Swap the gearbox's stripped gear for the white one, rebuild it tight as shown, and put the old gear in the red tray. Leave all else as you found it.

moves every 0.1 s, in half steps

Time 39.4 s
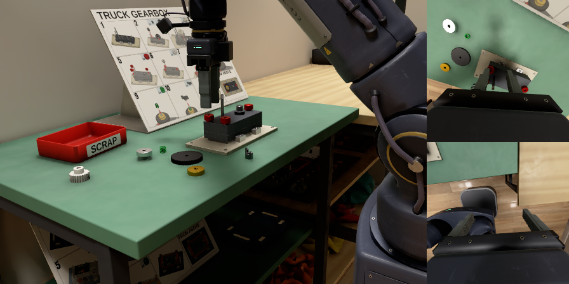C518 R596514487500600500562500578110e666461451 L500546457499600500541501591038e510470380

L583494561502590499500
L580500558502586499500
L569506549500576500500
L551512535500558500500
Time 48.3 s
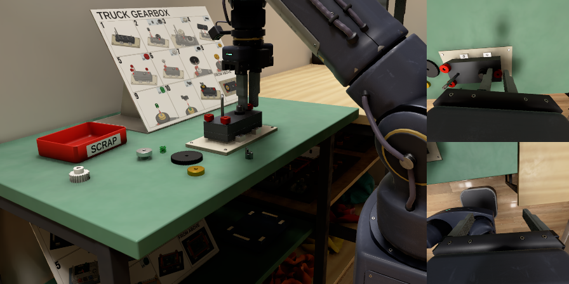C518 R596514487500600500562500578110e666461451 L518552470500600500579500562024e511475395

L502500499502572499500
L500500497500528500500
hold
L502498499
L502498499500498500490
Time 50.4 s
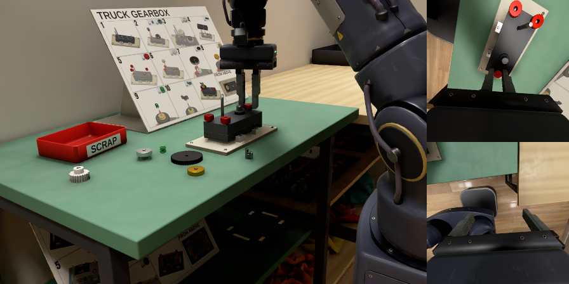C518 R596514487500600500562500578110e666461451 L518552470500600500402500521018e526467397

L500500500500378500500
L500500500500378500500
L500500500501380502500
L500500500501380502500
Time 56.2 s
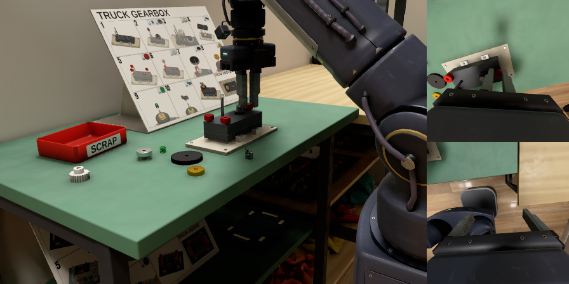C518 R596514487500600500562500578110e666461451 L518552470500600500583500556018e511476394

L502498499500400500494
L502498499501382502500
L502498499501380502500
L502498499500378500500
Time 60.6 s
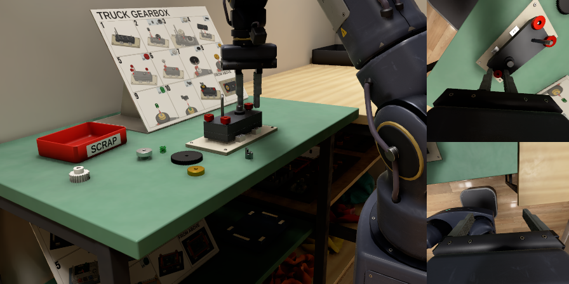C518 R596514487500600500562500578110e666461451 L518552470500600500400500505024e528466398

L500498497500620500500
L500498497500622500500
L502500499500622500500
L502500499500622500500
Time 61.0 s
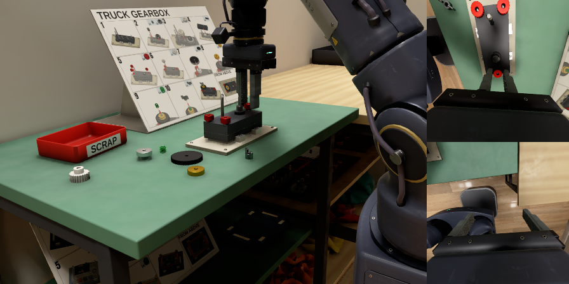C518 R596514487500600500562500578110e666461451 L518552470500600500441500581024e522469396

L500500497500620500500
L499498498500620500500
L500498497500620500500
L500498497500622500500
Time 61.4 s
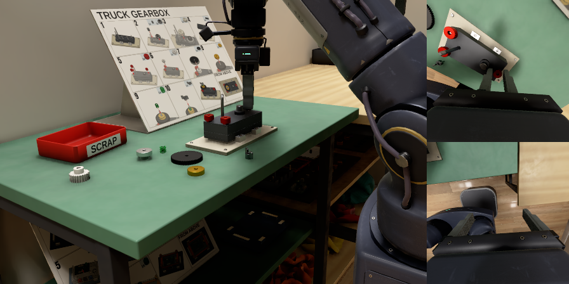C518 R596514487500600500562500578110e666461451 L518552470500600500525500597024e516472395

L500500497502622499500
L502500499502622499500
L502500499500612500500
L502498499500572500500
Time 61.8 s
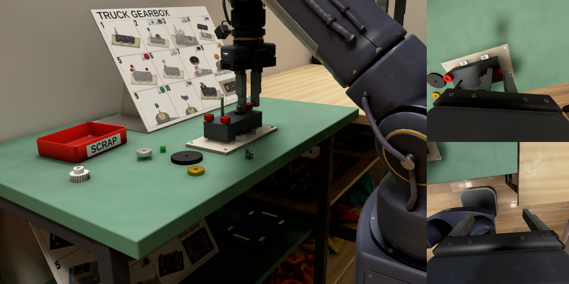C518 R596514487500600500562500578110e666461451 L518552471500600500588500547024e510476394

L500498497500526500500
hold
hold
L500500497500496500490
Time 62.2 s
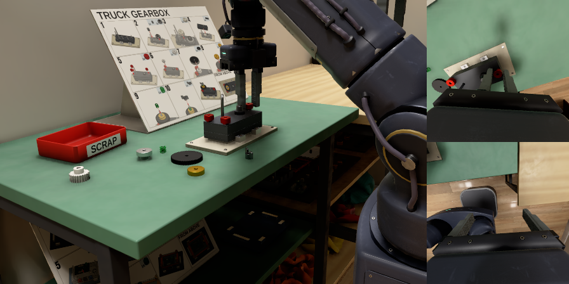C518 R596514487500600500562500578110e666461451 L518552470500600500590500543024e510477394

L500500497500490500500
L502498499500480500500
L502498499500466500500
L502498499500432500500
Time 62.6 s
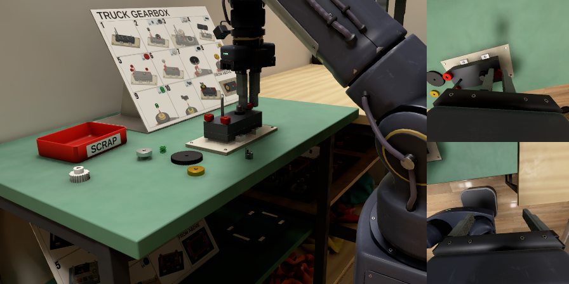C518 R596514487500600500562500578110e666461451 L518552470500600500580500560018e511476394

L502498499500400500500
L502498499500382500500
L502498499501378502494
L502498499501376502500
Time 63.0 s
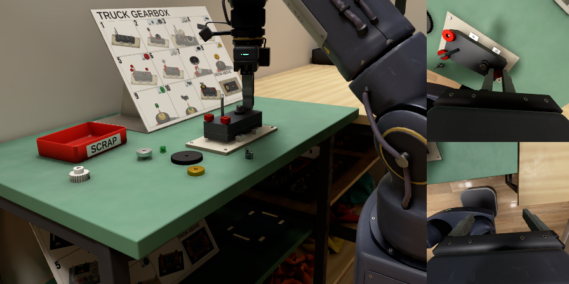C518 R596514487500600500562500578110e666461451 L518552470500600500507500600018e516472395

L502498499500378500500
L502498499500382500500
L502498499500380500500
L502498499500378500500
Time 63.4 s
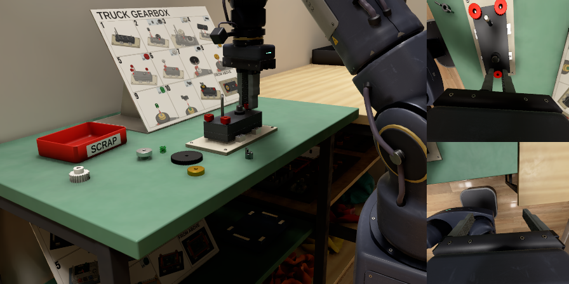C518 R596514487500600500562500578110e666461451 L518552470500600500427500569018e522469396

L502498499500378500500
L502498499500380500500
L500498500500378500500
L500498500500380500500
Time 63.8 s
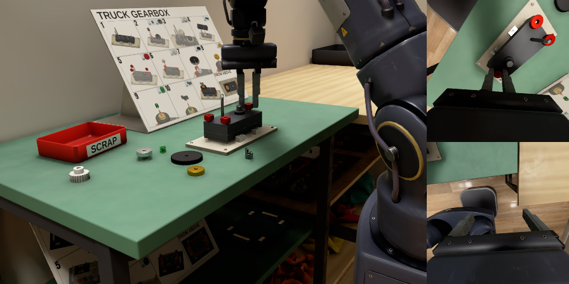C518 R596514487500600500562500578110e666461451 L518552470500600500401500487018e528466398

L500498500500380500500
L500498500501380502500
L500498500501380502500
L500498500501378502500
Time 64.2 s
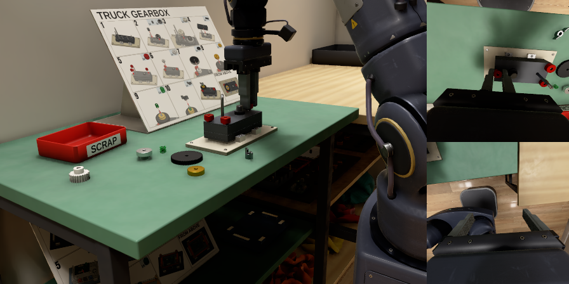C518 R596514487500600500562500578110e666461451 L518552470500600500438500421018e535464400

L500498500500380500500
L500498500500378500500
L500498500501378502500
L499498498501380502500
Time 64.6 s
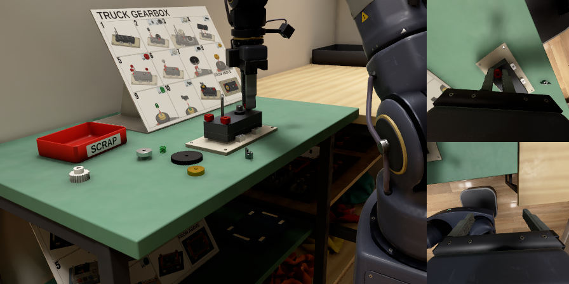C518 R596514487500600500562500578110e666461451 L518552470500600500533500405018e542463402

L499498498501380502500
L499498498500380500500
L499498498501386502500
L499498498501428502500
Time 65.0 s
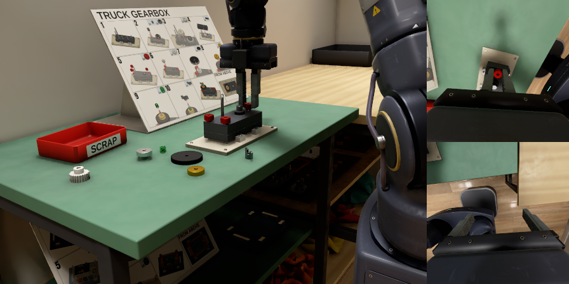C518 R596514487500600500562500578110e666461451 L518552470500600500591500459018e549463405

hold
hold
hold
L500498497500504500510
L500498497500510500506
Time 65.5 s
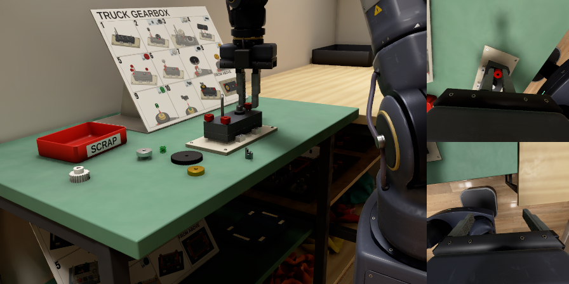C518 R596514487500600500562500578110e666461451 L518552470501600500593499463018e550463406

L500498497501520502500
L500500497501534502500
L500500497500570500500
L500498497500602500500
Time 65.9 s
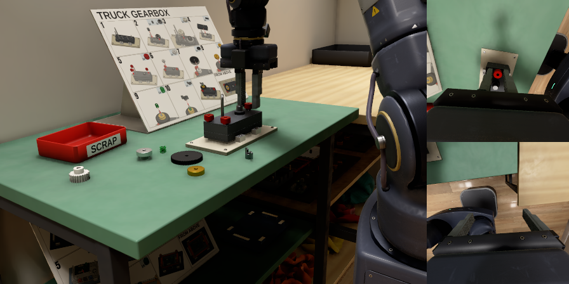C518 R596514487500600500562500578110e666461451 L518552470500600500579500439024e548463404

L500498497500618500500
L500498497500620500500
L500498497500622500500
L500498497500620500500
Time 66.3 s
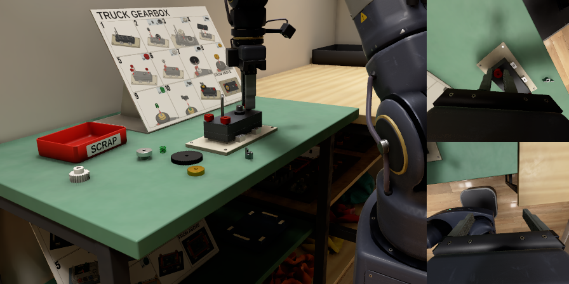C518 R596514487500600500562500578110e666461451 L518552470500600500505500400024e540463401

L500500497500622500500
L500498497500620500500
L500498497500622500500
L500498497500624500500
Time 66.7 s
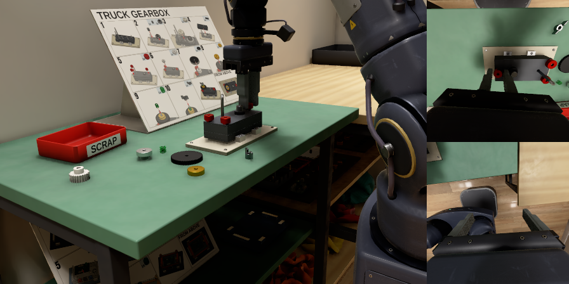C518 R596514487500600500562500578110e666461451 L518552470500600500424500435024e533464399

L502500499500618500500
L502498499500620500500
L500498497500622500500
L500498497500622500500
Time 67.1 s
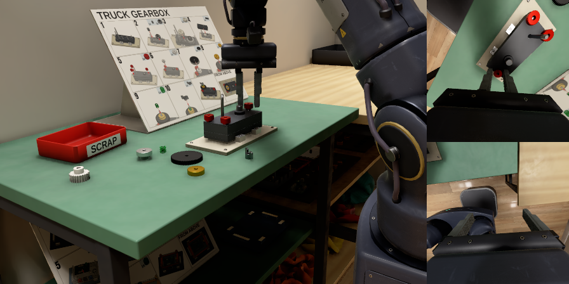C518 R596514487500600500562500578110e666461451 L518552470500600500401500516024e527466397

L500500497500622500500
L500500500500618500500
L500500497500618500500
L500500497500622500500
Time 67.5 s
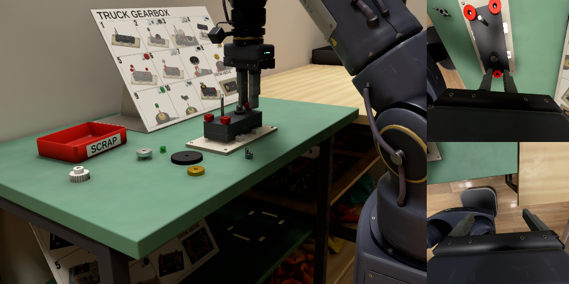C518 R596514487500600500562500578110e666461451 L518552470500600500450500587024e520469396

L500498497500620500500
L502498499500620500500
L500498497500622500500
L502500499500622500500
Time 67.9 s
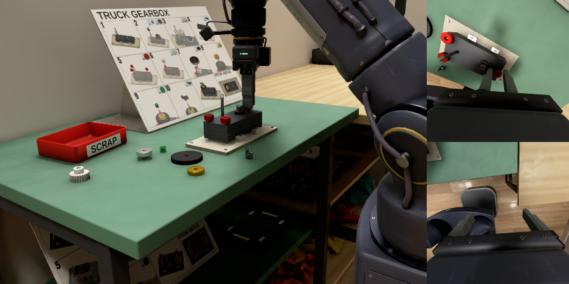C518 R596514487500600500562500578110e666461451 L518552470500600500535500594024e515473395

L500500497500622500500
L500498497502612499500
L500498497500570500500
L502500499500528500500
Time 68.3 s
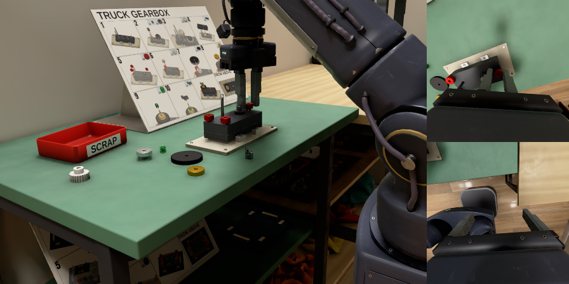C518 R596514487500600500562500578110e666461451 L518552470500600500589500545024e510476394

hold
hold
L500498497500494500490
L500498497500490500500
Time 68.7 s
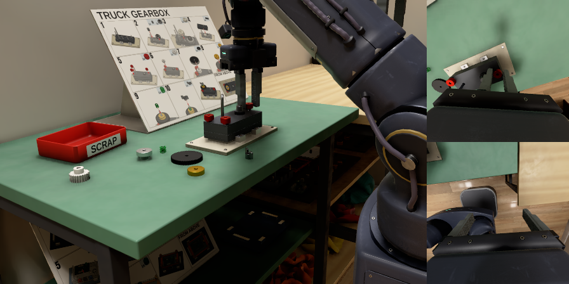C518 R596514487500600500562500578110e666461451 L518552470500600500590500544024e510477394

L500498497500480500500
L500498497500466500500
L502498499500434500500
L502498499500400500500
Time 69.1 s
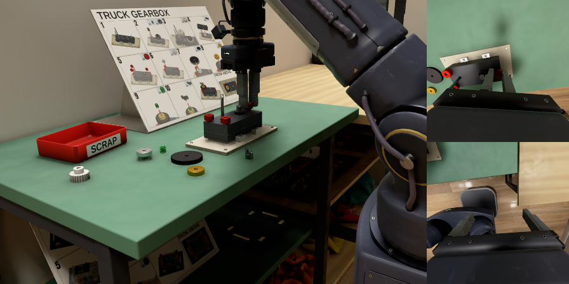C518 R596514487500600500562500578110e666461451 L518552470500600500574500567018e512475394

L502498499501386502494
L502498499501380502500
L502498499500380500500
L502498499500380500500
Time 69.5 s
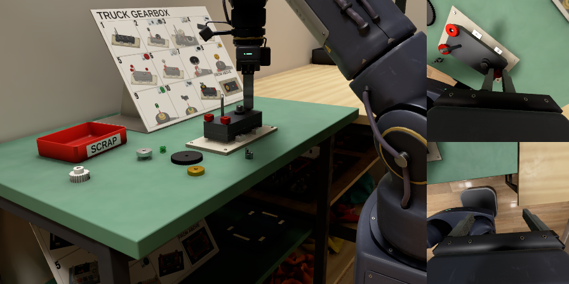C518 R596514487500600500562500578110e666461451 L518552470500600500498500600018e517471395

L502498499500382500500
L502498499500382500500
L502498499500380500500
L502498499500382500500
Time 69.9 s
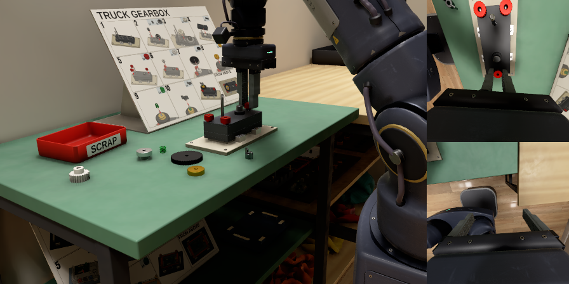C518 R596514487500600500562500578110e666461451 L518552470500600500423500564018e523468396

L502498499500380500500
L500498500500382500500
L500498500500380500500
L500498500500382500500
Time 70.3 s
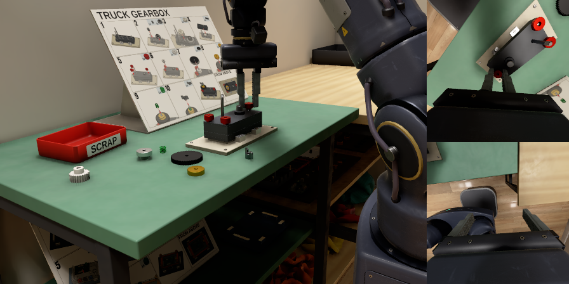C518 R596514487500600500562500578110e666461451 L518552470500600500402500482018e529466398

L500498500501382502500
L500498500501380502500
L500498500500382500500
L500498500500384500500
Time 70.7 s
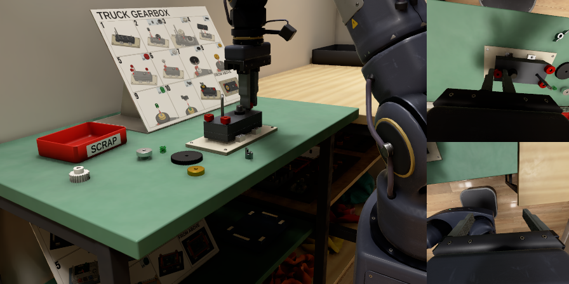C518 R596514487500600500562500578110e666461451 L518552470501600500450500414018e536464400

L500498500501382502500
L500498497501382502500
L500498497500382500500
L500496497500384500500
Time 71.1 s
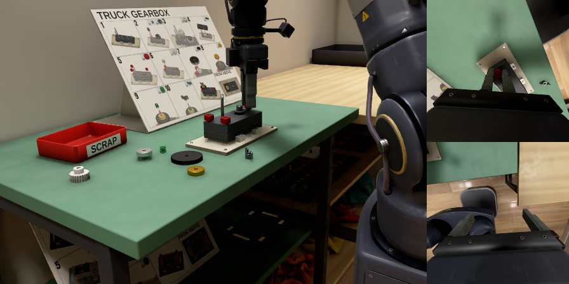C518 R596514487500600500562500578110e666461451 L518551470500600500534500406018e543463402

L500494497500382500500
L500494497500390500500
L500496497500430500500
L500498497500472500500
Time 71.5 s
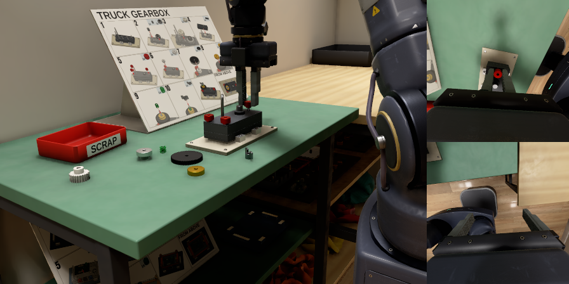C518 R596514487500600500562500578110e666461451 L518551470500600500588500452018e549463405

hold
hold
L500488497
L503480500
